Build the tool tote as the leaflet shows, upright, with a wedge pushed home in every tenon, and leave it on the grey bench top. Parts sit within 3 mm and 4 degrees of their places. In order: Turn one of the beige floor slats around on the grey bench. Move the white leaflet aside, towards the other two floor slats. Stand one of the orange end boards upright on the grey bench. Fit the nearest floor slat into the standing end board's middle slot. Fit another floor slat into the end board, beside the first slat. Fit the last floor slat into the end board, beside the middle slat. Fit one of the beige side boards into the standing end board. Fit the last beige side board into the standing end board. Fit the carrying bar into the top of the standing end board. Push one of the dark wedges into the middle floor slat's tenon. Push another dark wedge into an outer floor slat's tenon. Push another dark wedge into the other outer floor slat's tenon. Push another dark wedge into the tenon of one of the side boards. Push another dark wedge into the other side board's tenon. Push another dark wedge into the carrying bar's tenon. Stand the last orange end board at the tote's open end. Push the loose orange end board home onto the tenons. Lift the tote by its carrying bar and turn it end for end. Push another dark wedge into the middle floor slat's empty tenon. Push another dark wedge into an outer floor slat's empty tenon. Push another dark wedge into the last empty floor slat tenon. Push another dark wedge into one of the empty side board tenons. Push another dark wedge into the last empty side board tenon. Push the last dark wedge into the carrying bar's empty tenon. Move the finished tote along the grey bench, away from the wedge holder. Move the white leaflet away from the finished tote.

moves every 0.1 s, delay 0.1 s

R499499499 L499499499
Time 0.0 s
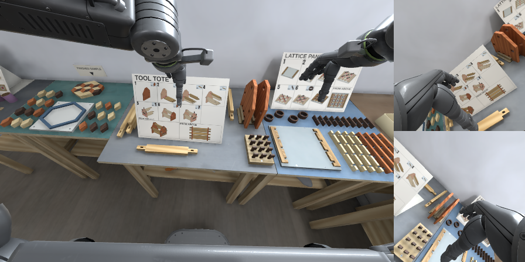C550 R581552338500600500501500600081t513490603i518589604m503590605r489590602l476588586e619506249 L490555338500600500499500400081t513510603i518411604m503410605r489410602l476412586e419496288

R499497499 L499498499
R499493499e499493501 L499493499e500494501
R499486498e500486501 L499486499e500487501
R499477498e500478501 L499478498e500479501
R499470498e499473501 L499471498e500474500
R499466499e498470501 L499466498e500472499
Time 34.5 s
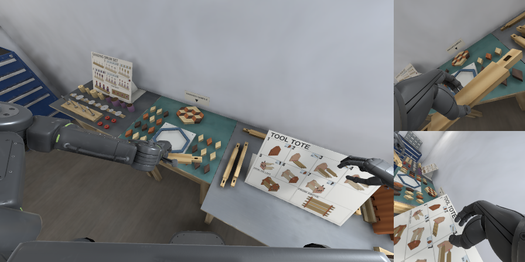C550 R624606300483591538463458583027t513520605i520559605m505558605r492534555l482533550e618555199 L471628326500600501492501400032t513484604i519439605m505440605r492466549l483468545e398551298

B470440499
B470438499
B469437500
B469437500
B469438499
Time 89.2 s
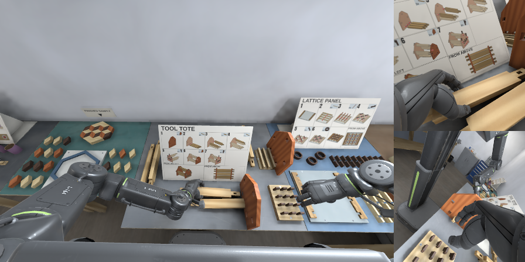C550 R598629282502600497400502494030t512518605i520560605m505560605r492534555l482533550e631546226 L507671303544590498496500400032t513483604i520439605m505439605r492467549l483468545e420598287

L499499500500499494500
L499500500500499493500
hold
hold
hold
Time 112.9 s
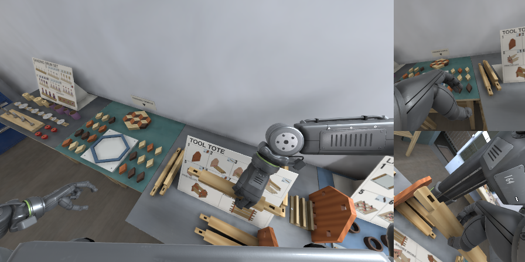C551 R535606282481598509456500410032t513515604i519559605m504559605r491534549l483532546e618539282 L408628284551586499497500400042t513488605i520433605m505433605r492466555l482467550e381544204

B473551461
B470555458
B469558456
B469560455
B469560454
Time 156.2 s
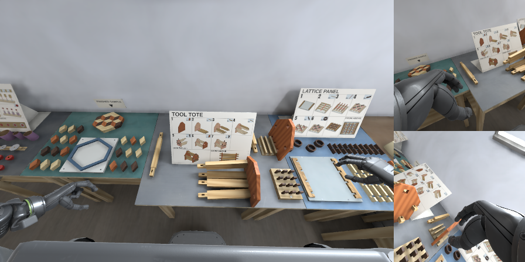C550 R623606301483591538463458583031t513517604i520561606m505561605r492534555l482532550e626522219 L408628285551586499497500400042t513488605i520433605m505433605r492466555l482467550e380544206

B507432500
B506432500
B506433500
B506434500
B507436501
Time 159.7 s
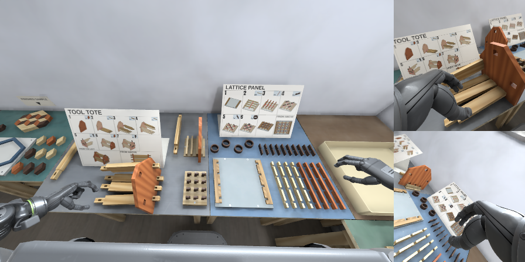C550 R623607301483591538463458583031t513517604i520561606m505561605r492534555l482532550e626523219 L408629285551586499497500400042t513488605i520433605m505433605r492466555l482467550e380545206

hold
hold
L500500500
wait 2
L500500501
L501499505501500500500
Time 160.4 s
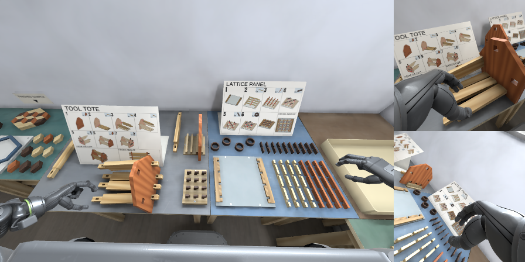C550 R623606302483591539463458583031t513517604i520561606m505561605r492534555l482532550e626522219 L408628285551586499497500400042t513488605i520433605m505433605r492466555l482467550e380544206

L506496516504500500500
L513491533508500499500
L522486552512499499500
L532479569516499498500
L543472582518498498500
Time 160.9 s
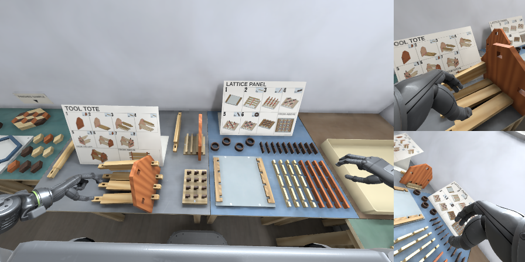C550 R623606302483591539463458583031t513517604i520561606m505561605r492534555l482532550e626522219 L413625297552585506497509400042t513488605i520433605m505433605r492466555l482467550e376547215

L555465588518497498500e486510576
L566461588517496499500
L577459582514496501500
R500500499 L585459571510496503500e510503600
L591461555506497506500e521495602
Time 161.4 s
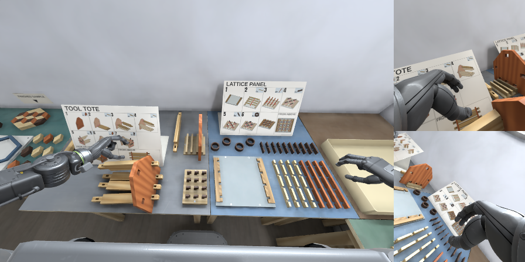C550 R623605301483591538463458583031t513517604i520561606m505561605r492534555l482532550e626522219 L433613329553581526500530405042t513488605i520434605m505433605r492466555l482467550e373550241

L592466537502498511500e532487601
L589473518499500516500e542484595
L583480501496502520500
L573485487495504523500
L560490478495505525500
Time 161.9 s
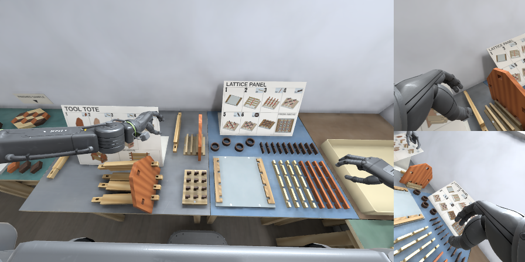C550 R623606301483591538463458583031t513517604i520561606m505561605r492534555l482532550e626522218 L469600344540587529497532405042t513488605i520434605m505433605r492466555l482467550e385547280

L546493473496506525500
L533495473496505523500
L523497476497505519500
L514498482498503514500
L507498489499502509500
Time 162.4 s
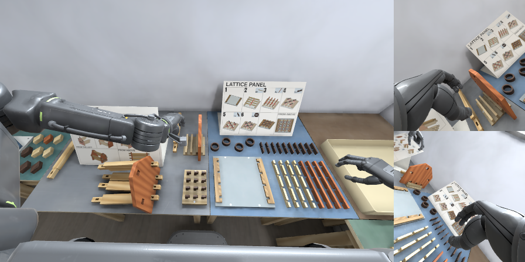C550 R623606301483591538463458583031t513517604i520561606m505561605r492534555l482532550e625522218 L487598335512597521482523404042t513488605i520434605m505433605r492466555l482467550e404538300

hold
hold
hold
hold
hold
hold
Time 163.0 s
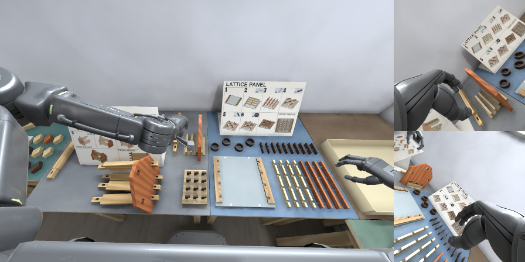C550 R623606301483591538463458583031t513517604i520561606m505561605r492534555l482532550e625522218 L489598333504598520478520405042t513488605i520434605m505433605r492466555l482467550e409536303

L498499498
hold
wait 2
L499499500
L499499505499496499500t500497500i500501500m500501500e505495502
L498499512498492498500t500490499i500505499m500504499r500500499l500500499e510489503
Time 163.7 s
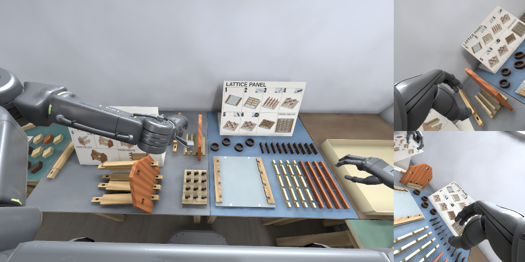C550 R623606301483591538463458583031t513517604i520561606m505561605r492534555l482532550e625522218 L488598333504598520479520404042t513488605i520434605m505433605r492466555l482467550e409535303

L498500522496486497500t500498500i500501500m500501500r500500501l500500501e517484506
L497500529495481497500t500491498i500505499m500505499r500500499l500500499e520480507
L497499535494478496500t500503500i500499500m500500501r500500501l500500501e526478508
L497498537494477496500e526482508
L497498537495477495500e524490508
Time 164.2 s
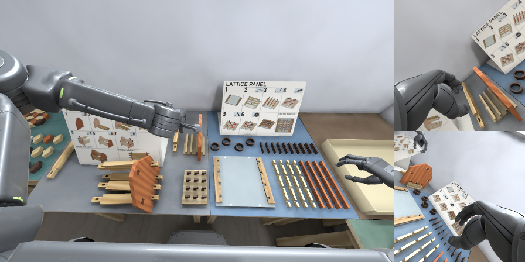C550 R623606301483591538463458583031t513517604i520561606m505561605r492534555l482532550e625522218 L488598345505599514504513401034t513483604i520437605m505436605r492466555l482468550e417528305

L497499537495476495500e524492508
L497499537496476494500e525493508
L497499537496476494500e524497508
L497498537497476494500e521503508
L497499537497477493500e522508509
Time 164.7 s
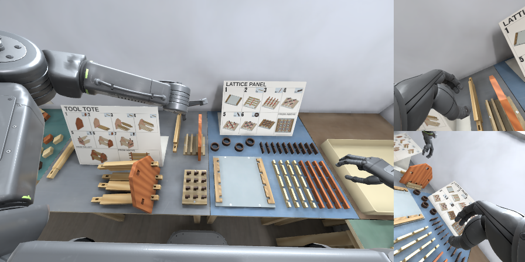C550 R623606301483591538463458583031t513517604i520561606m505561605r492534555l482532550e625522218 L487598358508599509534506406037t513485604i520436605m505436606r492466556l482467550e424526308

L496501536497477493500e525503508
L494504535498477493500e526504508
L492509533498476493500e524510508
L491515530499476493500e521517508
L489522524499476492500
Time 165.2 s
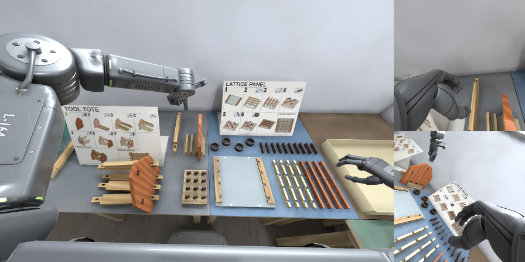C550 R623606301483591538463458583031t513517604i520561606m505561605r492534555l482532550e625522218 L485599373515599508563497423037t513485604i520436605m505436606r492466556l482467550e433528311

L487527518500477492500
L486531512501477492500
L486532508501477493500
L486533505501477493500
L486533503502478493500
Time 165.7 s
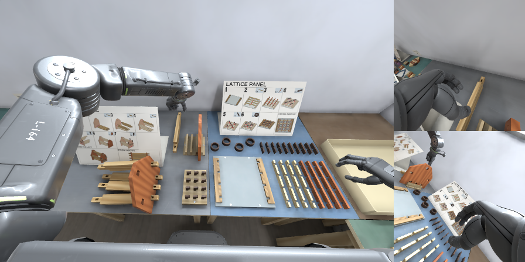C550 R623606301483591538463458583031t513517604i520561606m505561605r492534555l482532550e625522218 L481612380522596515586488450037t513485604i520436605m505436606r492466556l482467550e438540314

L487533502502478493500
L487532501502478493500
L487532500503478493500
L487533500503478494500
L487534500504478494500
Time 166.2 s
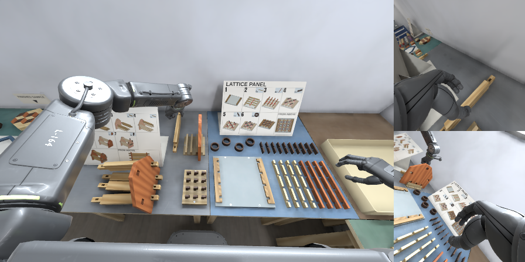C550 R623606301483591538463458583031t513517604i520561606m505561605r492534555l482532550e625522218 L476624382526594524595480475037t513485604i520436605m505436606r492466556l482467550e439548314

L488534500504478494500
L490535500503483495500
L493533499502489497500
L496524499
hold
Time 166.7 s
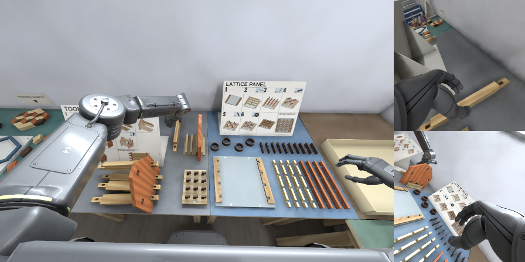C550 R623606301483591538463458583031t513517604i520561606m505561605r492534555l482532550e625522218 L472638382525591533597475497037t513485604i520436605m505436606r492466556l482467550e442559314

hold
hold
hold
L499507498
L499515498
L499521498
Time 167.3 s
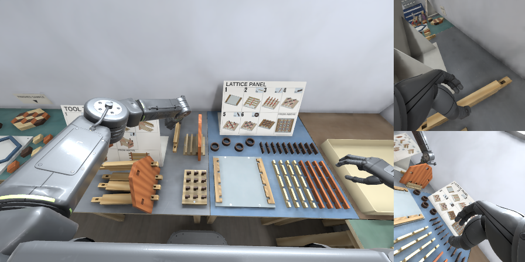C550 R623606301483591538463458583031t513517604i520561606m505561605r492534555l482532550e625522218 L472641383525591534597474498037t513485604i520436605m505436606r492466556l482467550e444562313

L499522499
L500520499
L499517498
L499511498
L499506498
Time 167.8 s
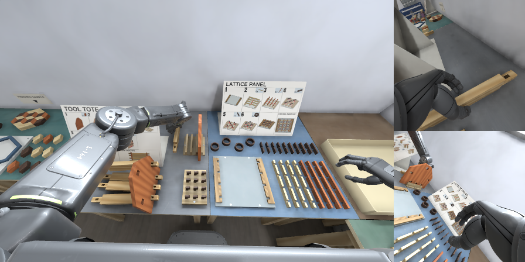C550 R623606301483591538463458583031t513517604i520561606m505561605r492534555l482532550e625522218 L472650382525591534597474498037t513485604i520436605m505436606r492466556l482467550e448569312

hold
hold
hold
Lt500498501i500502501m500503500
Lt500495501i500504501m500506500
Lt500495500
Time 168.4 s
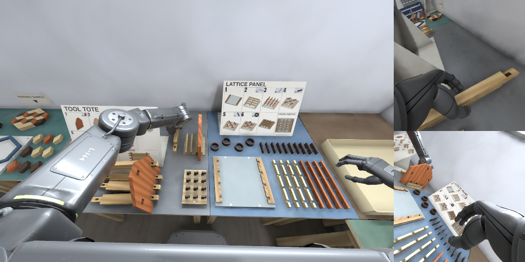C550 R623606301483591538463458583031t513517604i520561606m505561605r492534555l482532550e625522218 L472651382525591534597475498035t513484605i520436605m505437606r492466556l482467550e448569311

Lt500494500i500506500m500506500
Lt500494500i500507500m500506500
Li500507500m500506500
Lt499495500i500507500m500506500
Lt500499500i500507500
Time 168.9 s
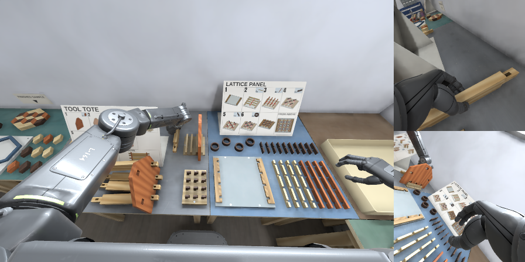C550 R623606301483591538463458583031t513517604i520561606m505561605r492534555l482532550e625522218 L472651382525591534597475498018t513477605i520446606m505446606r492466556l482467550e448569311

Li500507499m500501499
Lt500492498i500504499m500504498
Lt501480494i499506497m499508496r500500498l501500498
L499499499t503471489i498511495m499512495
Lt503470487i497513494m499513494r500500497
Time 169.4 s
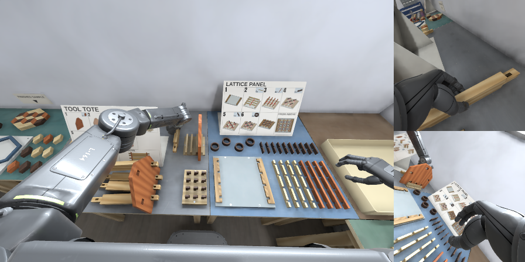C550 R623606301483591538463458583031t513517604i520561606m505561605r492534555l482532550e625522218 L472651382524591534597475498014t513476605i520449606m505448605r492466555l482467550e448569311

Lt503472488i497514494l501500498
Lr500500498
Lt503474489m500514494r500500498l500500498
Lr500500498l500500498
hold
Lr500500498l500500498
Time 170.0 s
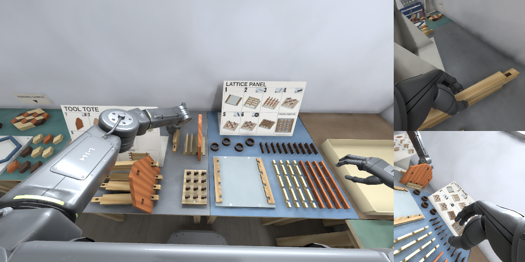C550 R623606301483591538463458583031t513517604i520561606m505561605r492534555l482532550e625522218 L472651382524591534597475498013t512474604i519449605m507448605r492466551l482467546e448569311

Ll501501500
hold
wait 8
L499491499e500491503
L500480499
L502465499
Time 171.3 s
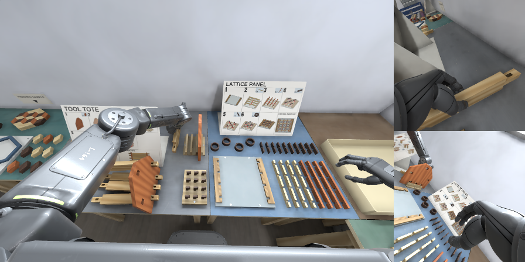C550 R623606301483591538463458583031t513517604i520561606m505561605r492534555l482532550e625522218 L472649382525591534597475498013t512474604i519449605m507448606r492466550l483468546e448567312

L504452498
L509441498
L512435498e493460506
L515432499e498457504
L516431499e503455502
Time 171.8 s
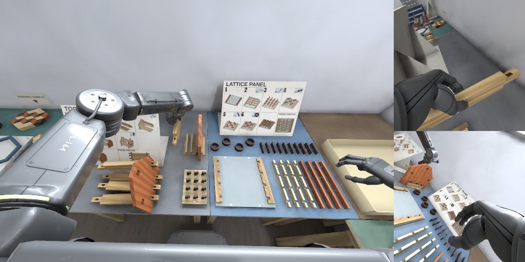C550 R623606301483591538463458583031t513517604i520561606m505561605r492534555l482532550e625522218 L476626382524591535597475498013t512474604i519449605m507448606r492466550l483468546e443552314

L517430499e509450500
L517430498e513449498
L516429498e517447495
L516429498e520448492
L516429498e521453490
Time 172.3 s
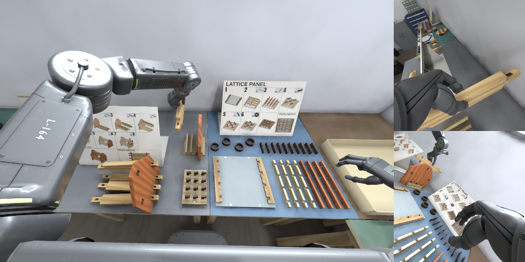C550 R623606301483591538463458583031t513517604i520561606m505561605r492534555l482532550e625522218 L482602382524591534597475498013t512474604i519449605m507448606r492466550l483468546e445536314

L516429498e524456488
L516430498e527458485
L517430497e533457481
L517431492e535457477
L518433485e534456472
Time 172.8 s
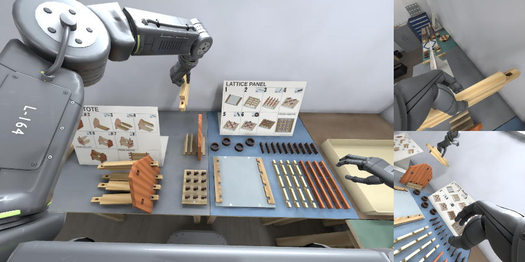C550 R623606301483591538463458583031t513517604i520561606m505561605r492534555l482532550e625522218 L490571382524591534597475498013t512474604i519449605m507448606r492466550l483468546e457513307

L517442471e523455469
L516454457e510455468
L512471443e493459470
L508486435e483464472
L502496430
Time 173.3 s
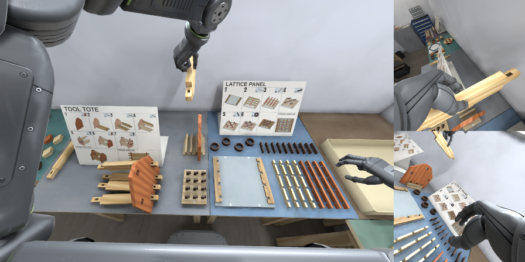C550 R622606301483591538463458583031t513517604i520561606m505561605r492534555l482532550e625522218 L496554368525591535597475498013t512474604i519449605m507448606r492466550l483468546e461498296

L496502429
L490506429
L484508430e476474469
L476509432e473477469
L467511438e469480469
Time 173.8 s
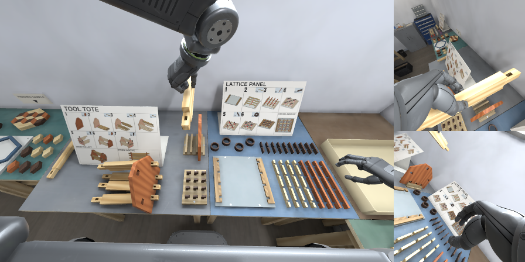C550 R623606301483591538463458583031t513517604i520561606m505561605r492534555l482532550e625522218 L494556340525590535597475498013t512474604i519449605m507448606r492466550l483468546e452485284

L455511454e462487474
L445511471e456494480
L445510486e458499486
L453509494
L470506497
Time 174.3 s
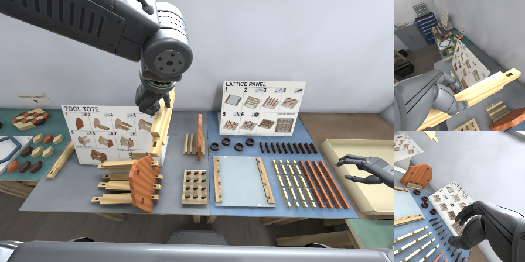C550 R623606301483591538463458583031t513517604i520561606m505561605r492534555l482532550e625522219 L476560326525590535597474498013t512474604i519449605m507448606r492466550l483468546e436479273

L485503498
hold
hold
hold
hold
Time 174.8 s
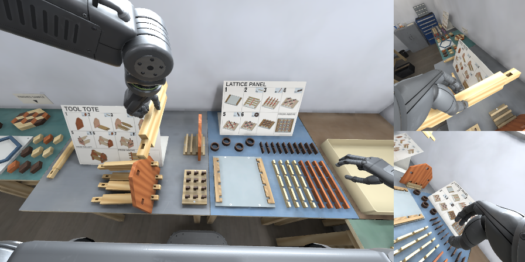C550 R623606301483591538463458583031t513517604i520561606m505561605r492534555l482532550e625522219 L471561326524591534597475498013t512474604i519449605m507448606r492466550l483468546e431480272

hold
hold
L498499499
L498499499
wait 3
B495506500
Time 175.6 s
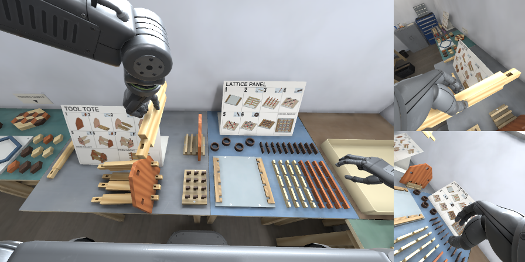C550 R623606301483591538463458583031t513517604i520561606m505561605r492534555l482532550e625522218 L471561326524591534597475498013t512474604i519449605m507448606r492466550l483468546e430480272

B486516500
B476527500
B468535500
B463541499
B461544499
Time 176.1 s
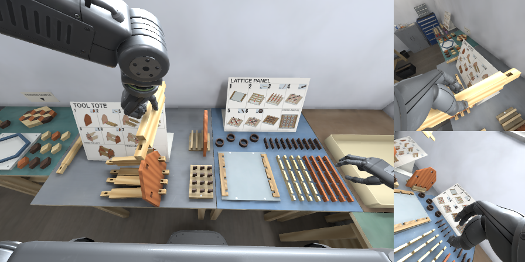C551 R622606300483591538463458583031t513517604i520561606m505561605r492534555l482532550e621521215 L470561325524591534597475498013t512474604i519449605m507448606r492466550l483468546e426479268

B462543500
B465539500
B471532500
B480523500
B489512500
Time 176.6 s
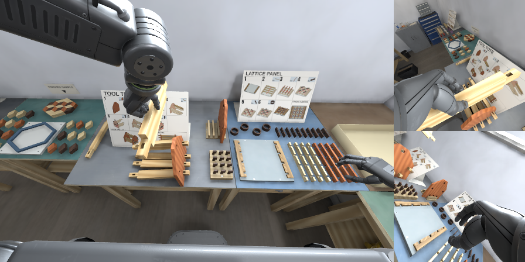C550 R623606302483591539463458583031t513517604i520561606m505561605r492534555l482532550e626522219 L471561326525591534597474498013t512474604i519449605m507448606r492466550l483468546e432480273

hold
hold
hold
hold
hold
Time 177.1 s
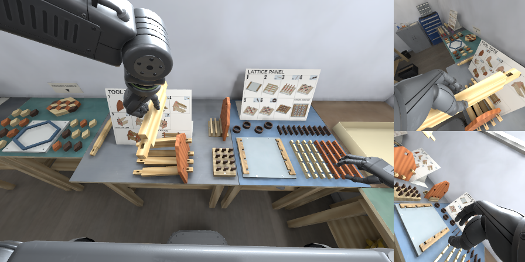C550 R623606301482591538463458583031t513517604i520561606m505561605r492534555l482532550e625522218 L471561326524591534597475498013t512474604i519449605m507448606r492466550l483468546e430480271

hold
L497499497
hold
hold
hold
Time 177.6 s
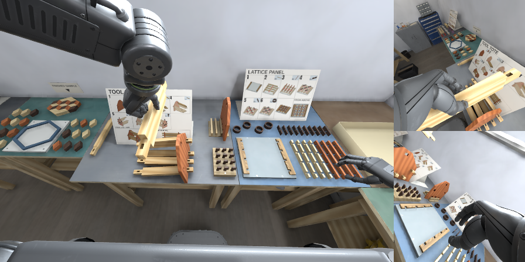C550 R623606301483591538463458583031t513517604i520561606m505561605r492534555l482532550e626522219 L471561326525591534597475498013t512474604i519449605m507448606r492466550l483468546e431480272

hold
hold
L496493502501504500500
L496486507501509501500
L497479513501515502500
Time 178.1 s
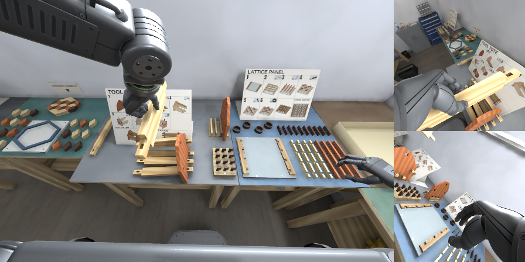C550 R623606301483591538463458583031t513517604i520561606m505561605r492534555l482532550e625522218 L470561326525591534597475497013t512474604i519449605m507448606r492466550l483468546e430480272

L499478515502520503500
L499490510503522503500
L496503503503524502500e476510501
L484508497503525502500e457521501
L470505494503525502500e437532496
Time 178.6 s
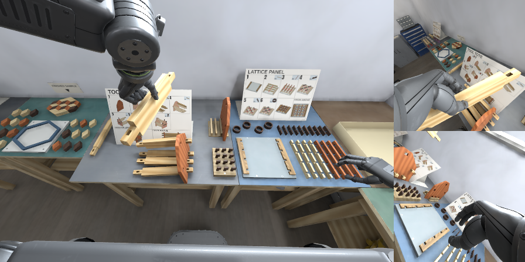C550 R623606301483591538463458583031t513517604i520561606m505561605r492534555l482532550e625522218 L470556331531591528592479468013t512474604i519449605m507448606r492466550l483468546e420483270

L459501493504524502500e427541487
L454499492504524501500e424552481
L453499492504524501500e426563477
L454499492504525501500e431574474
L455502493504525502500e439582472
